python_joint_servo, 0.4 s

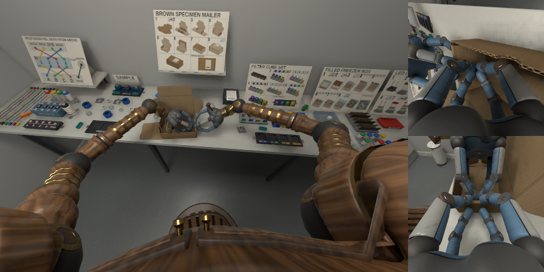R joints 55 66 -105 96 118 -41 67, 670 -48 71, 7 85 -53, 67 -43 -60, 30, tips 0 -25 179, 25 0 179, 0 25 179, -24 0 179. L joints 44 56 -88 89 95 -63 -16, 681 3 45, -6 -73 -68, -67 54 -52, 8, tips 0 15 178, 13 0 176, 0 -12 176, -14 0 177. Torso joints 382. Base. Head -8 56. Camera 105 -11 765, 56 -8 -83, -14 -99 0
right.servo_j([0.965, 1.160, -1.833, 1.678, 2.059, -0.719, 1.161])
right.gripper.move(0.030)
right.move_thumb(0.000, -0.025, 0.179)
right.move_index(0.025, 0.000, 0.179)
right.move_middle(0.000, 0.025, 0.179)
right.move_ring(-0.024, 0.000, 0.179)
left.servo_j([0.773, 0.973, -1.543, 1.549, 1.663, -1.101, -0.274])
left.gripper.move(0.008)
left.move_thumb(0.000, 0.015, 0.178)
left.move_index(0.013, 0.000, 0.176)
left.move_middle(0.000, -0.012, 0.176)
left.move_ring(-0.014, 0.000, 0.177)
torso.move(0.382)
base.move(0.000, 0.000, 0.000)
head.move(-0.138, 0.969)

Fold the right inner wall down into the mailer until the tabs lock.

right.servo_j([0.961, 1.150, -1.840, 1.668, 2.053, -0.716, 1.154])
right.gripper.move(0.015)
right.move_thumb(0.000, -0.014, 0.174)
right.move_index(0.012, 0.007, 0.172)
right.move_middle(0.005, 0.029, 0.181)
right.move_ring(-0.027, -0.007, 0.181)
left.servo_j([0.772, 0.972, -1.545, 1.548, 1.659, -1.098, -0.272])
left.gripper.move(0.015)
left.move_thumb(0.000, 0.017, 0.178)
left.move_index(0.017, 0.000, 0.179)
left.move_middle(0.000, -0.018, 0.179)
left.move_ring(-0.017, 0.000, 0.179)
torso.move(0.381)
